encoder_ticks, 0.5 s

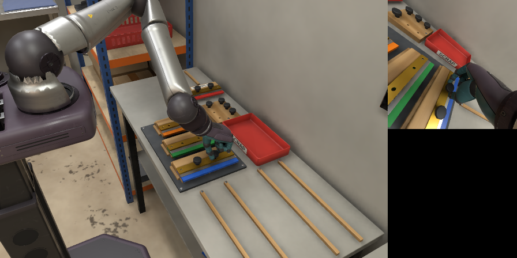R joints -27 82 -56 120 142 67 -114, 465 -118 905, 0 0 -100, 100 0 0, 8, tips 7 31 125, 23 61 126, 6 45 69, -10 42 61, -22 40 56. Torso joints 839. Base. Camera 76 -731 1552, 36 71 -61, 89 -46 0
1736,2983,1406,3416,3662,2806,754,8,7,31,125,23,61,126,6,45,69,-10,42,61,-22,40,56,839,0,0,2048

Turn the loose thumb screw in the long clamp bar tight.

1736,2983,1406,3416,3662,2805,755,11,15,26,124,15,66,125,6,45,68,-10,42,61,-22,40,57,839,0,0,2048
